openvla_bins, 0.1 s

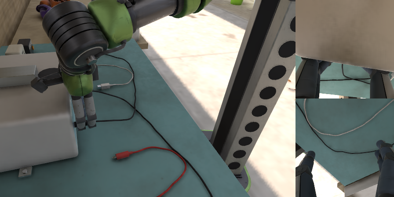R -157 -253 809, -9 82 56, -98 -18 10, 126, tips 0 -75 146, 12 74 147, -12 74 147. L -151 47 507, -6 81 59, -42 -55 72, 21, tips 0 20 145, 12 -18 146, -12 -18 147. Base. Camera 412, 6 -81 -58

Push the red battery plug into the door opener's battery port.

128 128 128 128 128 128 255 128 128 128 128 128 128 128 128 128 139 126 122 130 126 128 47 128 128 128 128 128 128 128 128 128 128 128 128
